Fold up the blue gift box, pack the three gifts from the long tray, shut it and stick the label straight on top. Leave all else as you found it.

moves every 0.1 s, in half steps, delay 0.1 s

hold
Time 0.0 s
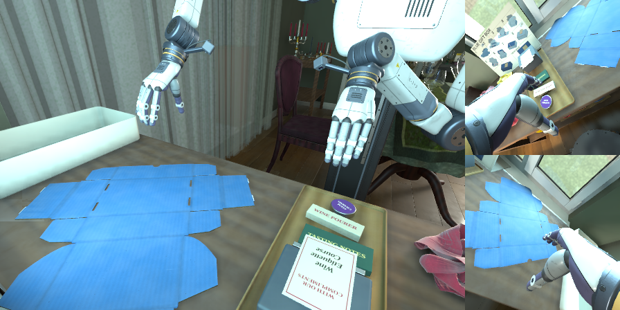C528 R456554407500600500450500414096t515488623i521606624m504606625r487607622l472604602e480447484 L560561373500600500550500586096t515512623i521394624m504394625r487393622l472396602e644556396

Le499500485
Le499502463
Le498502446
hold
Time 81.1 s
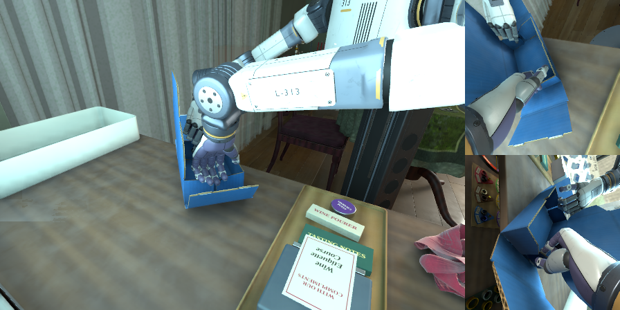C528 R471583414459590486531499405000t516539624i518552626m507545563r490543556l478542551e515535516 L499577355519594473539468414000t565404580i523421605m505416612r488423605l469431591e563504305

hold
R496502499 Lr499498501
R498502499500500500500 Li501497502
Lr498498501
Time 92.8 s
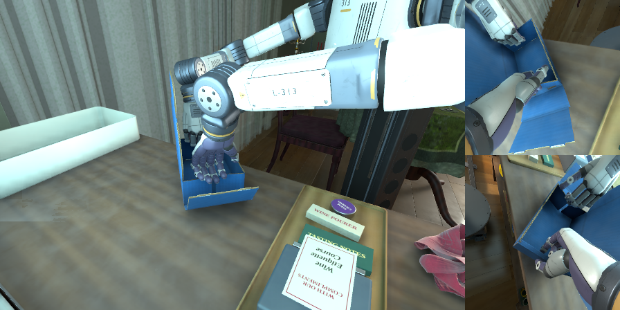C528 R478582416494597524526524407000t516535622i518553621m506544571r490540563l479540557e502524501 L498577356518595474539468414000t565404580i523420605m505416612r487422606l469431591e563504305

R497496501t504530486m500500497l500500498 Lr499499501
R497496503i504478489m500500497r500500497l501501498
R495496502m500500497l501501498
R495496502t505533483i505474486m500500497r500501497l500501498
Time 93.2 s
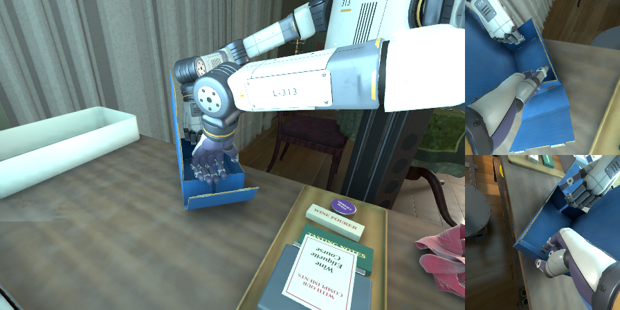C528 R478581416494597524526524407000t515536622i517554622m506545569r491540560l479540554e502524501 L498577356519595474539468414000t565404580i523420605m505416612r487422606l469431591e563504305

hold
R497498503m500500497l500500498 Li500498501
R497498503i505473485m500500497r499501499l500501498
hold
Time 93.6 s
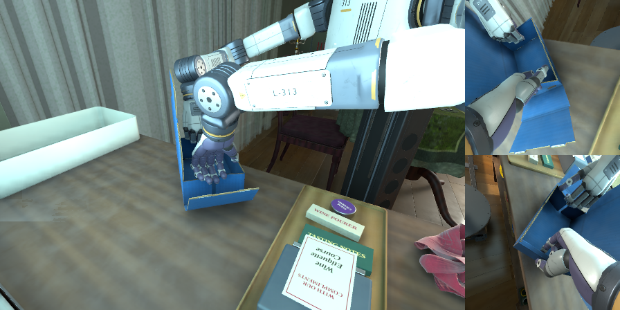C528 R478581416494597523526524407000t515537622i517555623m506546566r491541557l479541552e502524501 L498577356519595474539468414000t565404580i523420605m505416612r487422606l469431591e563504305

R495498502
Rt505532484m500499498r500501499
Li500499501
hold
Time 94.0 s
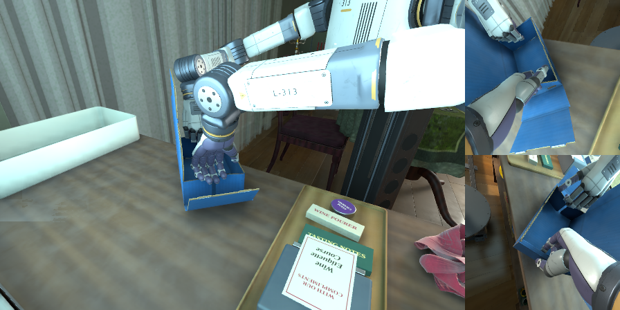C528 R478580416494597523526524407000t515537623i517555623m507545564r490542556l478542551e502523501 L498577356518595474539468414000t565404580i523420605m505416612r487422606l469431591e563504305

hold
R494502500488500498500t505529486i505474487r500501499
R492502497475498493500t504524490i503479491
R493502502465498491500t504520491i503484493
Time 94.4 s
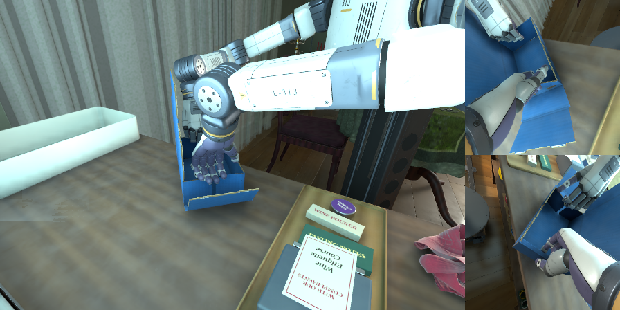C528 R478580416496598518527519405000t516537623i517555623m507545563r490543556l478542551e502524502 L498577356518595474539468414000t565404580i523420605m505416612r487422606l469431591e563504305

R495502502463500491500t504518493i502487494
R497504503462500488500t502516494i500488495
R497506503464500489500t502514495i499489495
R497510503471500492500t502514495i500491496 Lr498499500
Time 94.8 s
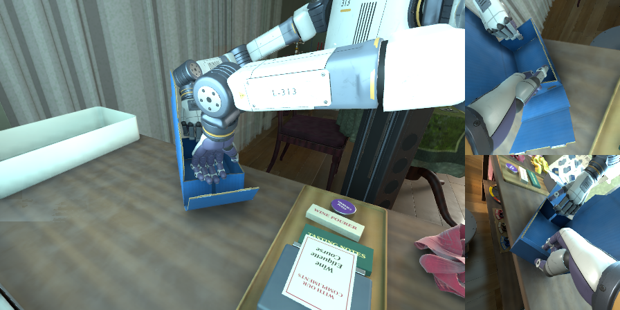C528 R477581416503600493528492404000t517536623i517554624m506545563r490543556l478542551e507529509 L498577356519595474539468414000t565404580i523420605m505416612r487422606l469431591e563504305

R497514503481502495500t502513495i500493497 Li501498502
R497520501491500497500t502513496
R497526501496500499500t502513496i501494498
R497534503t502513496i501495498 Li501499501
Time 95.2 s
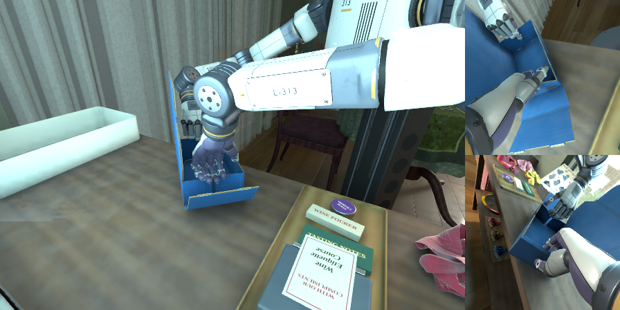C528 R477581416506598480528479406001t517535623i517554624m506546562r490543556l478542551e511533512 L498577356519595473539468414000t565404580i523419605m505416612r486422606l469431591e563504305

R498540506t499512496i501492497
R498546506 Li501500501r500499501
R498550506
Ri501493497
